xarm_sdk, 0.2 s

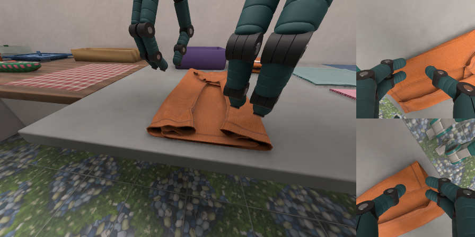R 318 -43 67, -1 0 -100, -84 54 1, 30, tips 0 -24 146, 12 23 147, -12 23 147. L 415 84 81, 1 0 -100, 85 -53 1, 29, tips 0 24 145, 12 -23 147, -12 -22 146. Base. Head 11 34. Camera 180 18 114, 81 16 -56, 20 -98 0
right.set_servo_cartesian([318.0, -43.1, 66.9, 179.6, 0.0, -122.4])
right.set_gripper_position(204)
right.move_thumb(0.0, -24.3, 145.7)
right.move_index(11.5, 23.1, 146.8)
right.move_middle(-11.5, 23.0, 146.7)
left.set_servo_cartesian([415.2, 84.0, 81.4, 179.6, -0.1, 58.2])
left.set_gripper_position(196)
left.move_thumb(0.0, 23.8, 145.3)
left.move_index(11.5, -22.7, 146.6)
left.move_middle(-11.5, -22.3, 146.1)
base.move(0.0, 0.0, 0.0)
head.move(11.5, 34.4)

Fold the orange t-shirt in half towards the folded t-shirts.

right.set_servo_cartesian([319.0, -46.9, 65.5, 179.8, 0.2, -114.9])
right.set_gripper_position(202)
right.move_thumb(0.0, -23.9, 145.3)
right.move_index(11.5, 23.4, 146.5)
right.move_middle(-11.5, 22.9, 146.8)
left.set_servo_cartesian([391.8, 79.0, 78.8, 179.9, 0.2, 65.6])
left.set_gripper_position(199)
left.move_thumb(0.0, 24.0, 145.7)
left.move_index(11.5, -23.1, 146.7)
left.move_middle(-11.5, -22.3, 146.3)
base.move(0.1, -0.1, 0.0)
head.move(11.3, 34.4)
